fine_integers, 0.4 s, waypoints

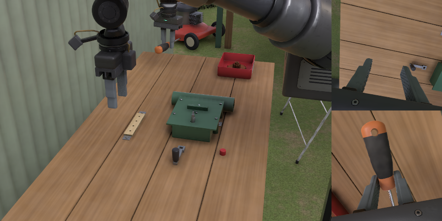R 594 -507 122, 1 6 -100, 97 -23 0, 26. L 500 270 282, 0 1 -100, 0 -100 -1, 52. Base. Camera 159 1052 721, 24 -84 -49, -96 -27 -1
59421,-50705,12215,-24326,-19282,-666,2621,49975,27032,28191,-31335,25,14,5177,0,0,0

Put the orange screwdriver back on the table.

58958,-51134,6992,-24367,-19223,-667,0,49933,26974,28232,-31333,24,5,5177,-12,0,0
